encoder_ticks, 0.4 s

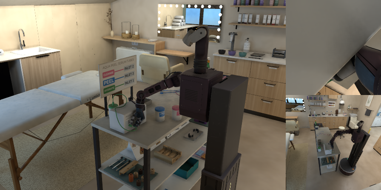R joints 73 31 -101 72 -81 58 -51, 527 -62 921, -1 81 -58, -9 -58 -81, 29, tips 12 18 104, 20 60 105, 6 60 105, -8 34 51, -18 33 46. Torso joints 793. Base. Camera -469 1121 1713, 57 -74 -35, -79 -61 0
2874,2395,895,2865,1128,2706,1471,29,12,18,104,20,60,105,6,60,105,-8,34,51,-18,33,46,793,0,0,2048

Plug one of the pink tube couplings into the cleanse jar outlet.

2904,2527,873,3077,1076,2693,1562,26,12,19,104,20,59,106,6,58,105,-8,35,54,-18,33,48,793,0,0,2048
